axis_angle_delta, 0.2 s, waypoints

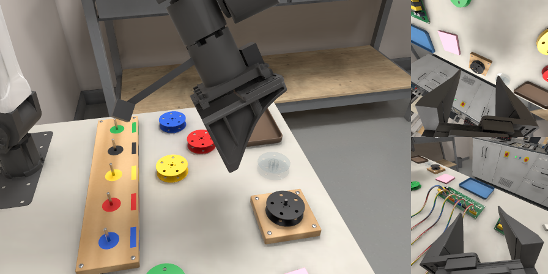R 281 -351 118, 81 48 -35, 58 -77 29, 75. L 393 138 112, 37 -33 -87, 0 94 -35, 75. Camera 323 -210 413, 10 78 -61, 99 -16 -3

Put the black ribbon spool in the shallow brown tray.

left position: 1.9 -1.8 -0.9; rotation: 0.54 -0.31 -0.78 14.5
